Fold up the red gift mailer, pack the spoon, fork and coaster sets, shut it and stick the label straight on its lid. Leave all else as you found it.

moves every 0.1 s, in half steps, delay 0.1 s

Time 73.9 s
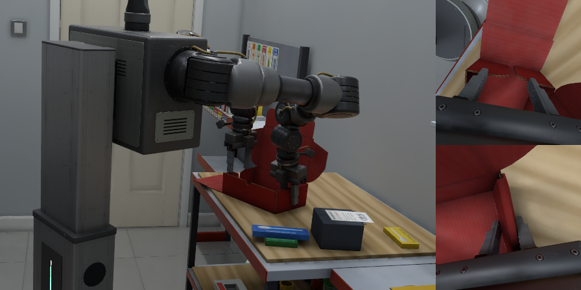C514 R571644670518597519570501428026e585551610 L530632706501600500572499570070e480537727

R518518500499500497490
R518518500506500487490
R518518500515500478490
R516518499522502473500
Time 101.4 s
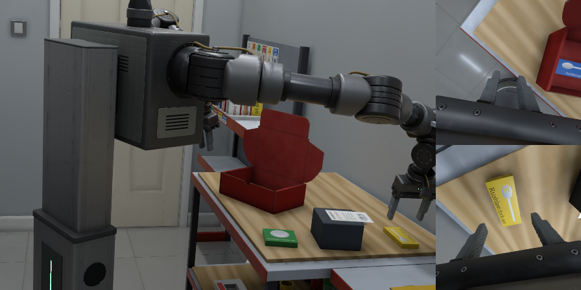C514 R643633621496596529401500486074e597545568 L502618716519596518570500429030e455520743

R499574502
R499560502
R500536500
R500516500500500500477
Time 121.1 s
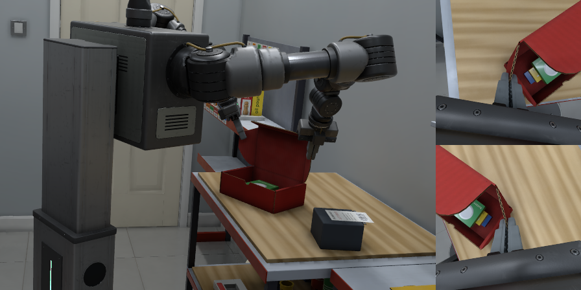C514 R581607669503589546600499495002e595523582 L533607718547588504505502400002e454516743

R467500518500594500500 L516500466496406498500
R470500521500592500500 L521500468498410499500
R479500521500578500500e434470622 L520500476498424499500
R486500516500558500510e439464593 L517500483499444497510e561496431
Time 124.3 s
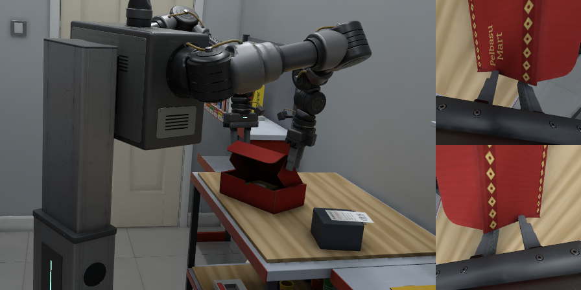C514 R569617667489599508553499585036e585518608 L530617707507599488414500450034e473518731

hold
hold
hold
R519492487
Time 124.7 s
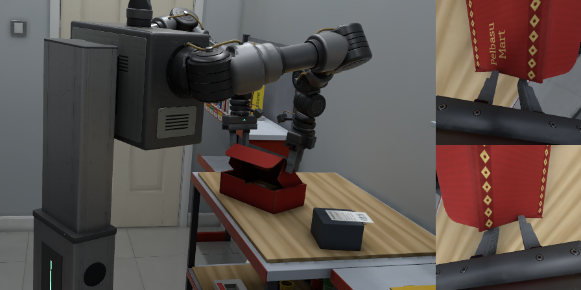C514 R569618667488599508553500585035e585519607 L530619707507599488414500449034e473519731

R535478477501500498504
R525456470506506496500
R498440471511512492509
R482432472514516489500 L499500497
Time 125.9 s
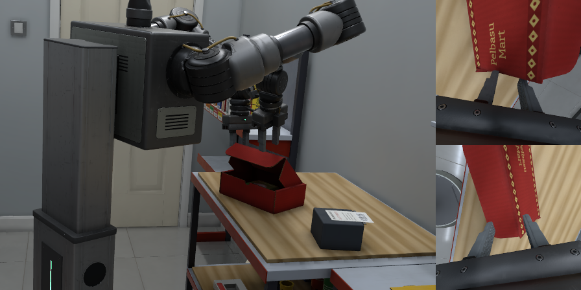C514 R548601668509596528569474568050e579504609 L530618707507599488414500449035e473519731

R466550526 L498500504
R483538512 L493492519
R496516505 L489486537500500500504
L502488547
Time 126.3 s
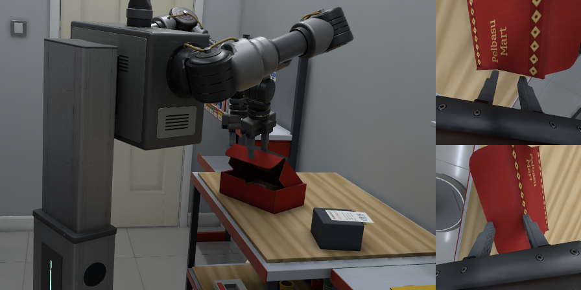C514 R542608673509596528569474568050e575510619 L529618709507599488414500449034e472519732

L518496550500498500504
L532502550499482502500
L535506547500462504500
L538510542502442505500
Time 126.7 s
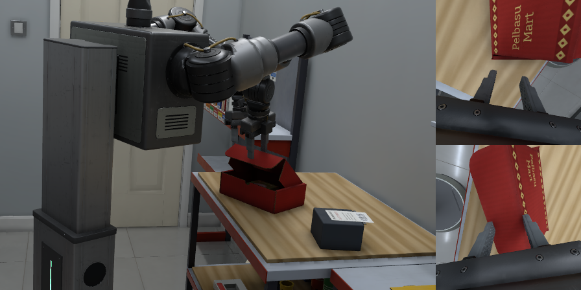C514 R542609673509596528569474568050e575510620 L533617719507599488418499443042e471519732

L540512536502430505505
L546518530502422505500
L548522525501422507503
L549526514501424507500
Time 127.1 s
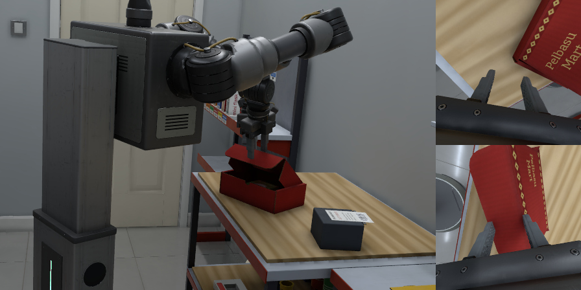C514 R542609673509596528569473568050e575510620 L541620726508599493455497411049e477525729

L550526506502424505500
L547528493504424506500
L543530483503422508505
L538530471501424507500
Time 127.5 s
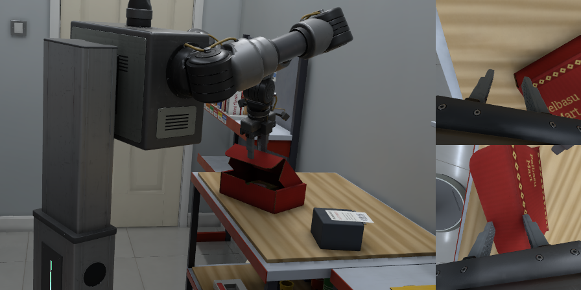C514 R542609673509596528569474568050e575510620 L550625727505600497507497400054e487535719

L534530465501424507503
L529530461501424507500e548546407
L528528458502428505500e541544407
L530526459503450504500e531536420
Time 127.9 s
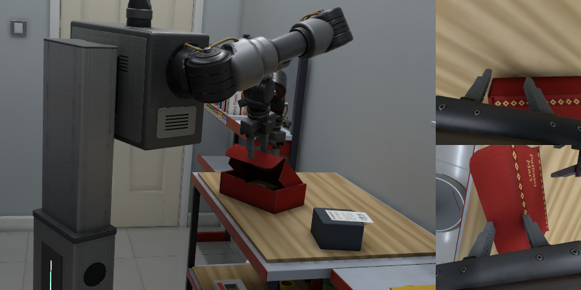C514 R542609673509596528569474568050e575510620 L557631719501600499557499418058e498545702

L527526457502476501518e519526445
L511530452e504506486
R504508502499500502496 L497530450500498500500e495492515
R513530510 L494518466e495488520
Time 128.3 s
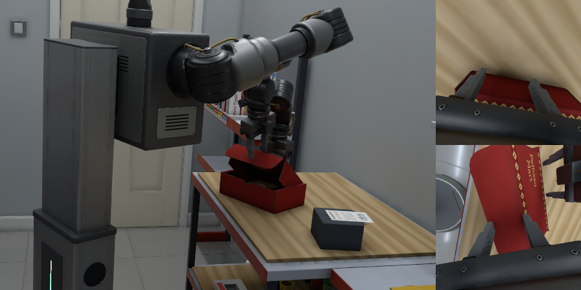C514 R542609673509596528569474568050e575510620 L560637710500600500570500429076e502550691

R523554522500500500495 L498506486
R529562527
R527552523
R516538512
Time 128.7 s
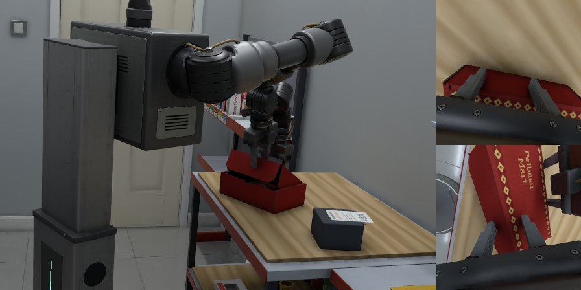C514 R545618677509596528569474568045e576517621 L560638706500600500570500429076e502548693

R507528503
R499524497
R493522492499500502503
R485522484495500506500
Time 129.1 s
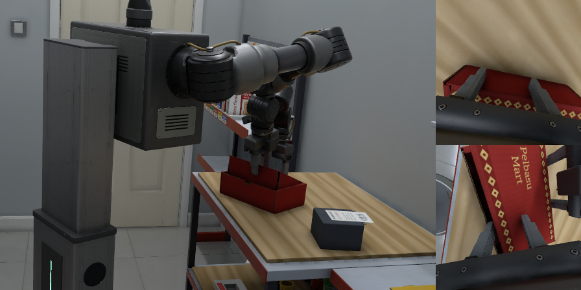C514 R546623677509596528569474568046e577522622 L560638707500600500571500429076e502548693

R478518476488500512526
R476522476483500518500e503508499
R481526480480500519514e501516503 L500500500
R485532484480500519500
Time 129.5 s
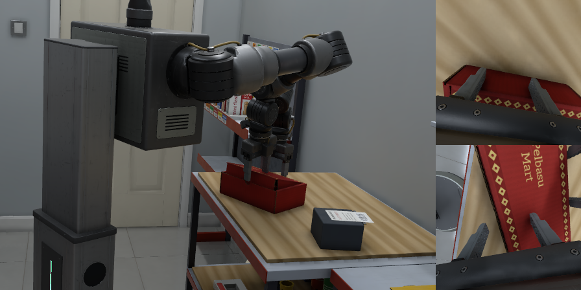C514 R542627673501598521571485569078e577525622 L560638707500600500570500429076e502548693

R490532489483500517500
R494520493490500511500
hold
hold
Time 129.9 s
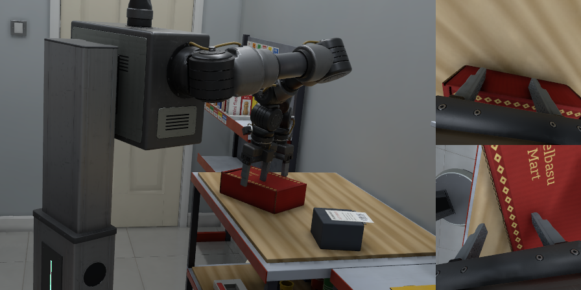C514 R541631672492599512571497570079e577529623 L560638707500600500570500429076e502548693

R499504497
hold
R497494496499514502500 L499502502500500500507
R494474493501542503503 L500504504499500502500
R489464486504570502505 L500506509499498502514
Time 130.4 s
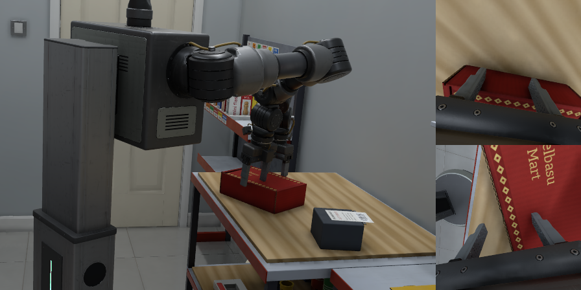C514 R540631671492599512573497568078e578529622 L560638707500600500570500429076e502548693

R482470472504588502500 L500508509499498502500
R474488461504596502505e495498506 L499504506
R473502459504600502500e484502521
R477518465504600502500
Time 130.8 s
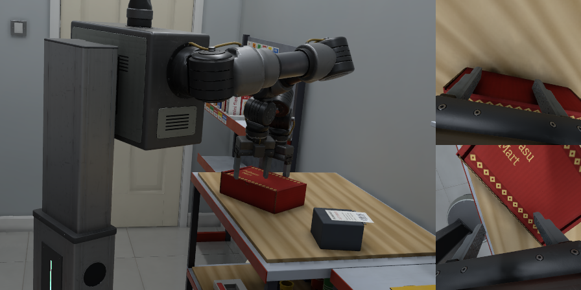C514 R537626667499599517598497519085e578527621 L560639708499600499571500429090e502551690

R486534478504600500500
R495544491504594500505 L502500501
R504550502504586502500
R514546513504564502500 L499500497
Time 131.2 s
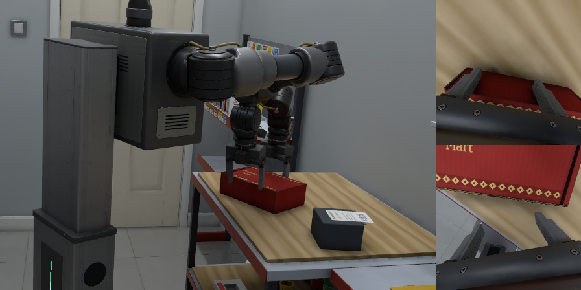C514 R534632662511598517588498453090e574533628 L560639708499600499571500429090e502551690

R526540525502534501500 L497500496
R530526530 L494500495
R525512523e502504496 L489500490
R516502518501492498500e503496499 L483500499500492500500
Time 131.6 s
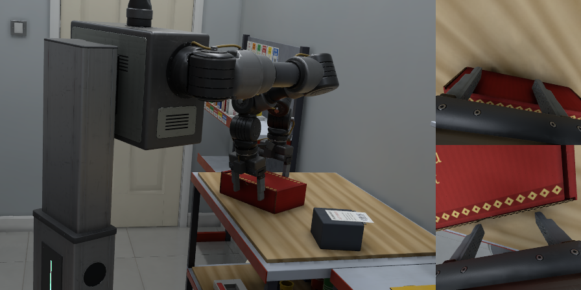C514 R538640666514598514570500429090e572540629 L560640708499600499571500429090e502550691

R513498519501480498500e506492496 L475498517499480502500
R520498533503464499500e512494488 L459500536497466501500
R530498545503448499500e514490484 L444502553497450501500
R535498558503438499500 L435502560497440501500
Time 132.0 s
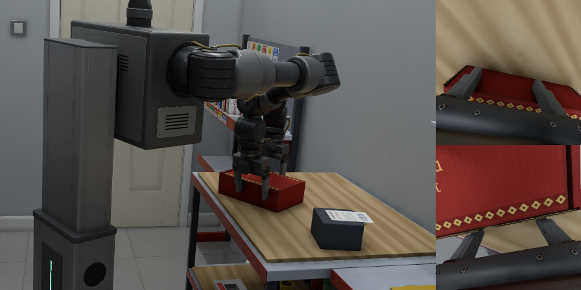C514 R541640669512598515580500440090e573539628 L555639711499600500580500440090e499548701

R536496565503436499500 L428502559497434501500
R535496572504434500500 L429502553497434501500
R533496577504436500500 L431500545497436501500e433500577
R532496583504434500500 L433500539497436501500e433494568
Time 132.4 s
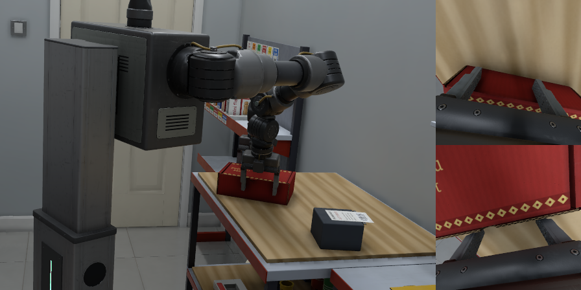C514 R547641680504598518598500480090e575538627 L542639725500600500598500480090e486548720

R531496590504434500500 L437500537498434499500e440490562
R528496597504434500500 L441502532498434499500e442496553
R523496601504434500500 L445502527497434501500
R516496594506442501500e442530554 L454502518496442500500
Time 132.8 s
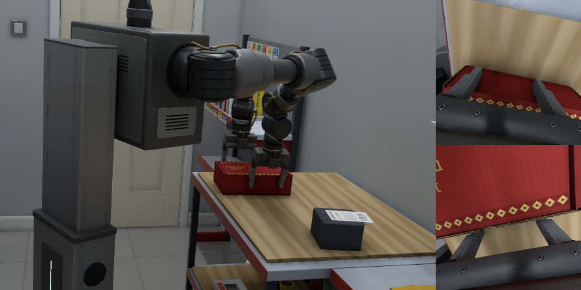C514 R554641696495598517597501526090e569537633 L529639733500600500596500526090e473547733

R508498579506452501500e442540544 L464500512498454499500e465496528
R502498552504470502500e456536533 L480500504498470499500e482488511
R496498527e475516517 L495498497
Re492504503
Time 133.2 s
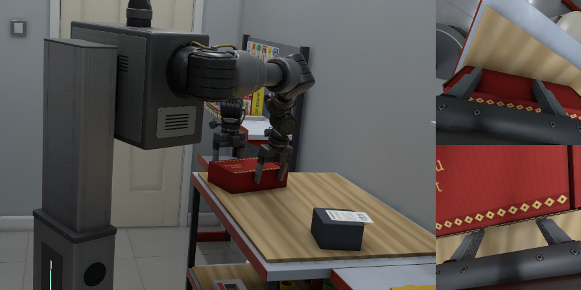C514 R557640710489598515582501557090e557543643 L522640738501600499582500557089e465546739

R496498505504500500500
hold
hold
R501496494 L496498505
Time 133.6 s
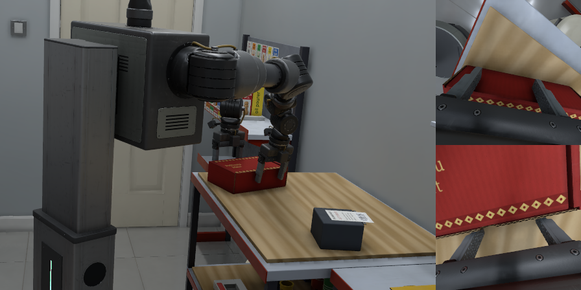C514 R557640711489598516581500558090e556544643 L521639738501600499581500558089e465546739

R509488485 L490490513
R513462482 L488462516
R511438481500502504493 L494430513502504501460e492438507
R528440445500510518500 L508402521515528509460e529402480
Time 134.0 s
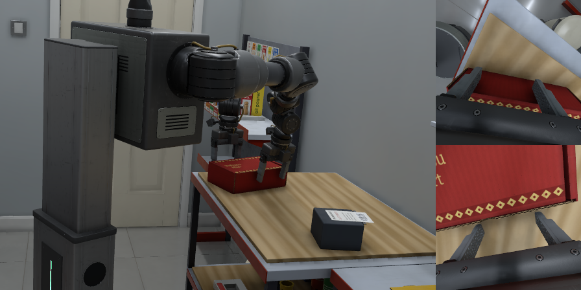C514 R559637709489598517582499558090e560541640 L520637740501600499582500558090e463544741

R549464399503520532487 L519396531528550515460e553388456
R569480371505526542500 L522426524523542513460e548422458
R571484366506528545493 L515468509512520508470e520470481
R567484370504528544500 Le507500494
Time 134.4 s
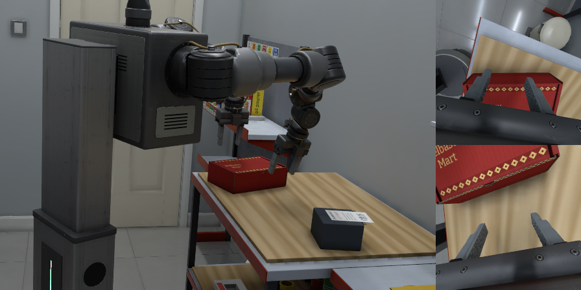C514 R567628693474594521586513549077e579535621 L522618745496599512593499537051e470525735

R560484376502528543493
R559484378504526544500
R564482371504526544494 L498498499
R568484368504526544500
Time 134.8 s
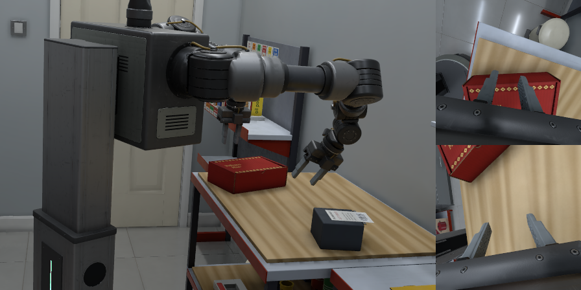C514 R580625668452582531587538532063e594539590 L522618746495599513594500535036e470525735

R567486370504528544493
R564484373504528544500
R562482377504526544493
R562482377503526541500
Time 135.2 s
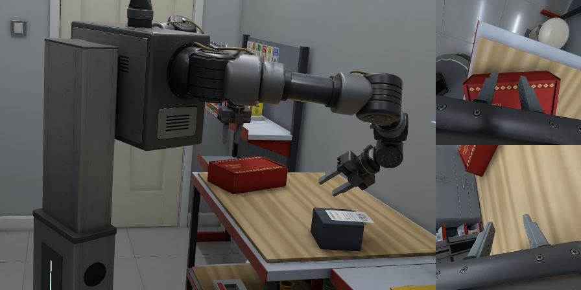C514 R594622641437564544576562518050e597544565 L523618745495599514594500535036e470525734

R565484376503526541494
R565484374504526544500
R565488374504526544493
R559498382505526542500
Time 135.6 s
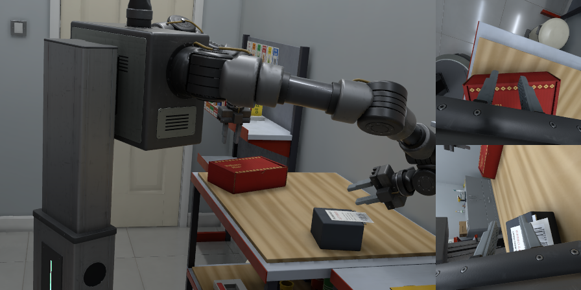C514 R607618616431543558557582507037e596548554 L523618745495599513594500535036e470525735

R553514397504526539500e483588494
R532546436503516526500e477604511
R512570475501506512500e473608529
R498556499e479572526
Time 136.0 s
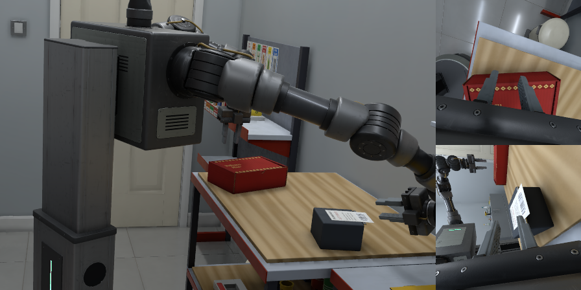C514 R618621595433524570535593502030e593563553 L523618745495599513594500535036e470525735

R496526505
hold
hold
hold
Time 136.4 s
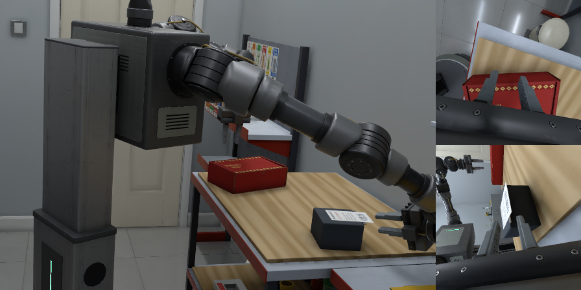C514 R617628595433523570534594502030e591572556 L523618745495599513594500535036e470525735

hold
hold
R500500504
hold
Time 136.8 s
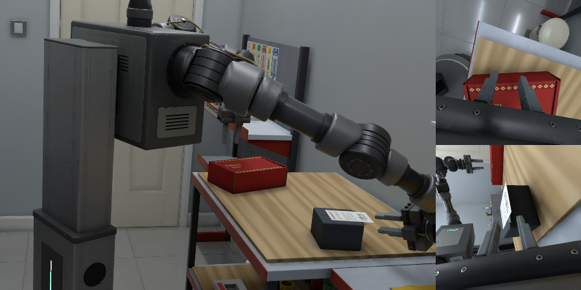C514 R617628595433523570534594502030e591572556 L523618745495599513594500535036e470525735

hold
hold
R494504526500500500496e504492497
R488506554e505488498
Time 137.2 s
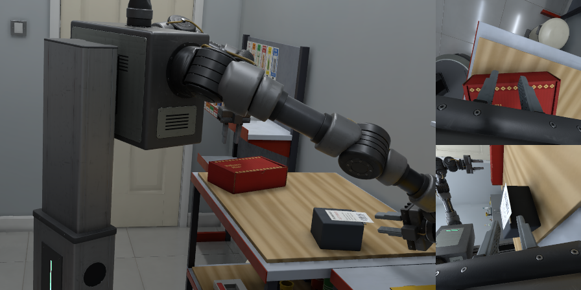C514 R617628596433523570534594502030e591572556 L523618745495599513594500535036e470525734

R483506569e506486507
R483504565
R486504549
R493500530500502500474
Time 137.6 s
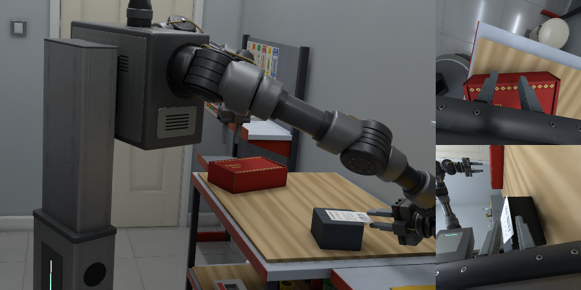C514 R615629607433523570534594502026e592570557 L523618745495599513594500535036e470525734

R497500512
R499500502500500500500
R498502499
hold
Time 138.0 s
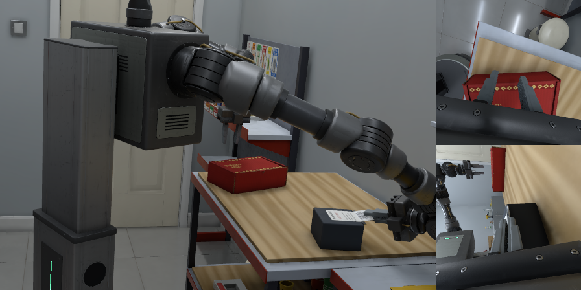C514 R613629611433522571534594502002e592569558 L522618745495599513594500535036e470525734

hold
hold
hold
hold
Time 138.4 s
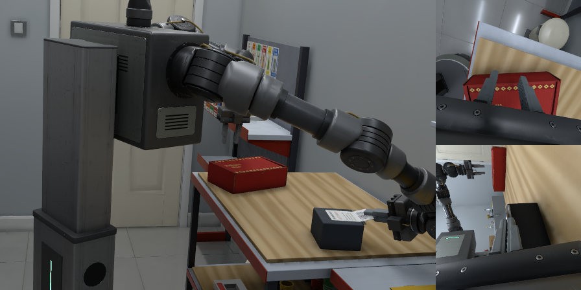C514 R613628611433522571533594502001e592570558 L522618745495599513594500535036e470525735

R500498500
R500484500
R500460500
R501436503
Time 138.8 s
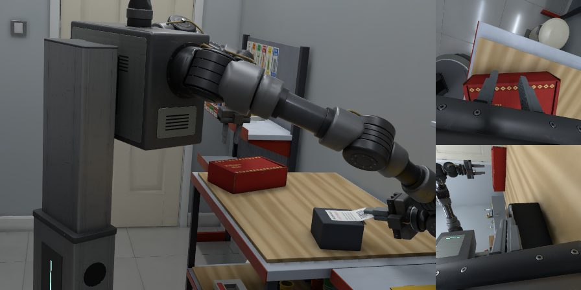C514 R613627611433522571533594502000e592568556 L523618745495599513594500535036e470525734

R489416519
R473410543500502500500
R454434576500508500500
R440468600498516499500
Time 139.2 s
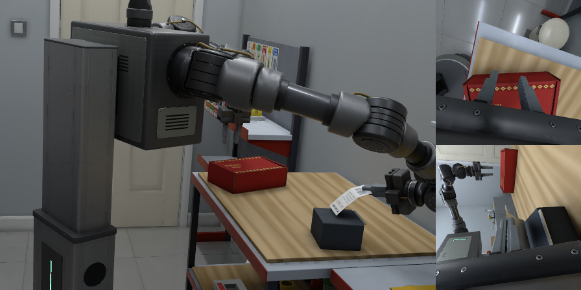C514 R610610617434523571534594502000e594555547 L523618745495599513594500535036e470525734

R433490616498526499500
R433496621500538500500
R432498623501546498500e467564456
R432496623501548498500
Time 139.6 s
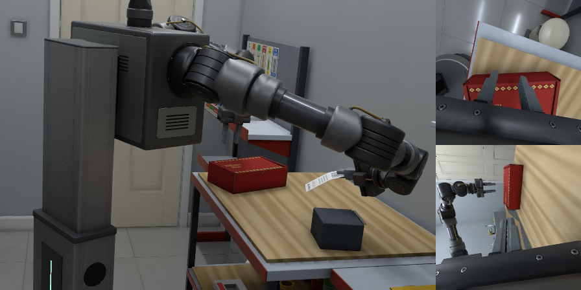C514 R596609640449524582534594494000e590563536 L523618745495599513594500535036e470525735

R431496624502548501500
R431498624502548501500
R429502624502546501500
R429502624502546501500
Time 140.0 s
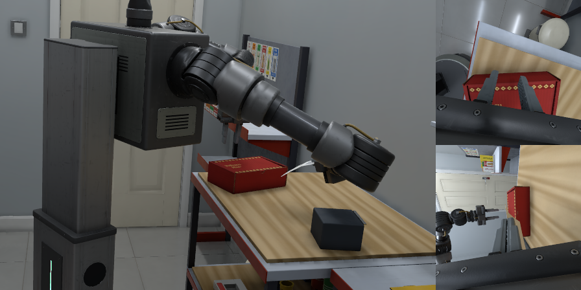C514 R583608665477524594532593484000e586575537 L523618745495599513594500535036e470525734

R426502625500546500500
R426502625500546500500e464590624
R428502625500546500500
R428504625500544500500
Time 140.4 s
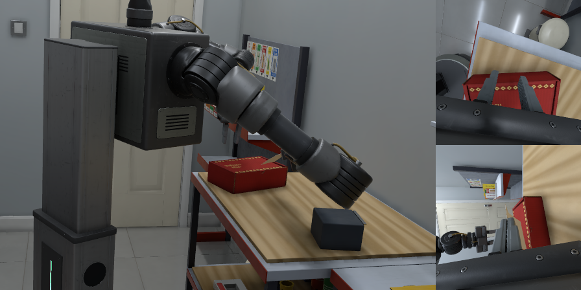C514 R569607690507524597526593475000e581591557 L523618745495599513594500535036e470525734

R427506623499532502500
R427514618
R441544598
R455576572
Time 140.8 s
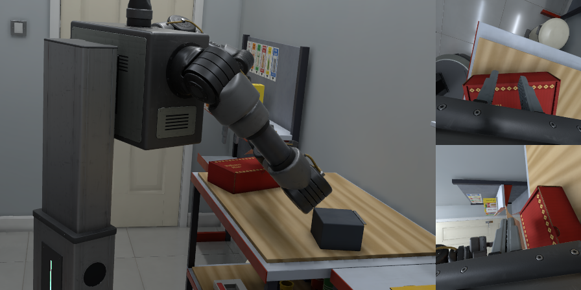C514 R555609714524524594521593471000e566606586 L522618745495599513594500535036e470525734

R479582535
R494566508
R503548495e494508495
R501536494e496504494
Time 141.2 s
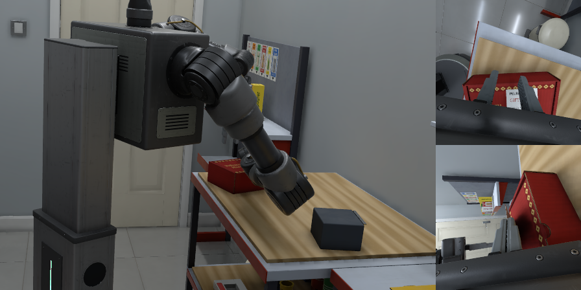C514 R551622720524524594521593471000e557611594 L523618745495599513594500535036e470525734

R502522496
hold
hold
hold
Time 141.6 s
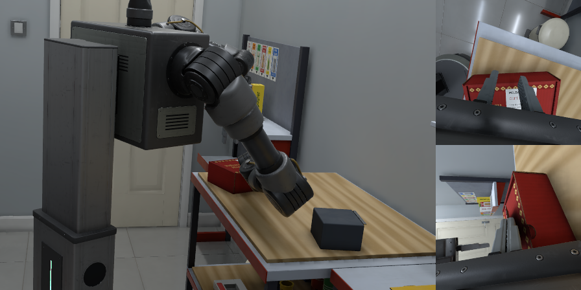C514 R552626719524524594521593471000e556611593 L523618745495599513594500535036e470525735

hold
hold
hold
R498498499
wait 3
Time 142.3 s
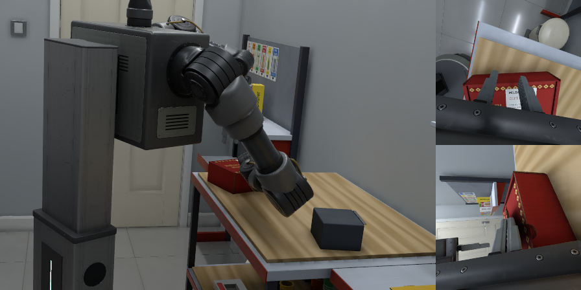C514 R552626719524524594521593471000e556611593 L523618745495599513594500535036e470525734

L526510486
L552522474
L570528464500498500500
L567530465
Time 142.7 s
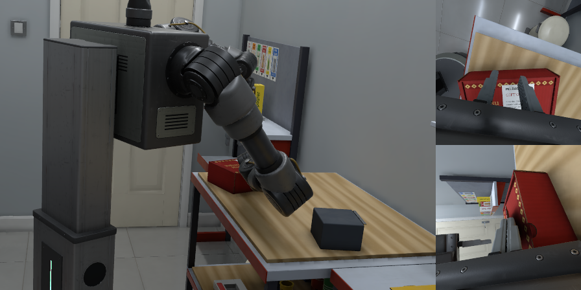C514 R551626720524524594521593471000e556611593 L527620743495599513594500535036e475527731

L546540473
L520550485
L504542495
L500528500
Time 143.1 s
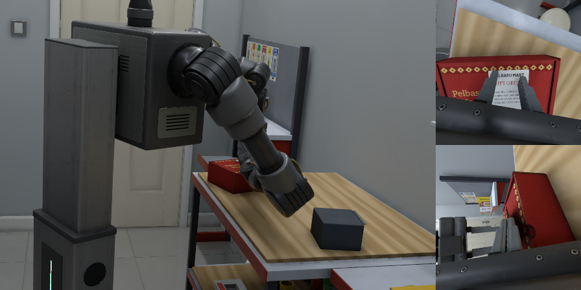C514 R552626719524524594520593471000e556611593 L537628737494599513593501536036e485535722

hold
R500500500500500500514
L500510500
hold
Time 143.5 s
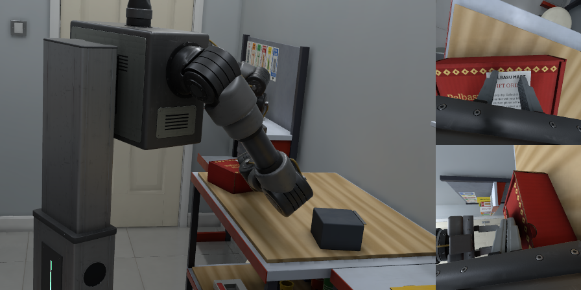C514 R551626719524524594521593471000e556611593 L537630737495599513593500536036e485537722

hold
hold
R507500494
R511496485 L500506500
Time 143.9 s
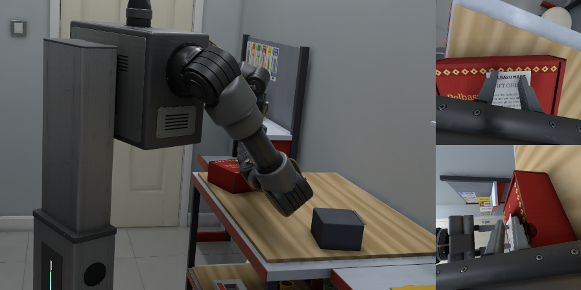C514 R551626719524524594521593471014e556611593 L537630737495599513593500536036e486537721

R515490467 L502496496
R517484450 L507486490
R513474435 L519486474
R506466430 L528496460
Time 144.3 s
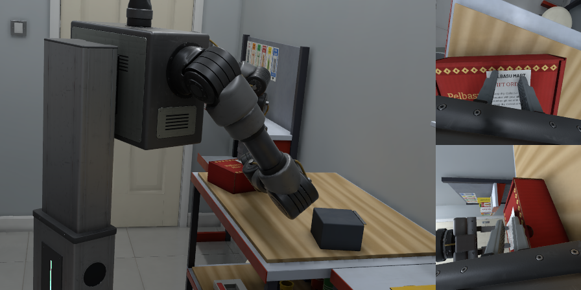C514 R554624713524524594521593471014e560611587 L538630737495599513593500536036e486537721

R503462428 L521512468
R508462431500500500512 L508520488
R525466437 L500518500
R543468441500500500524 L499508502
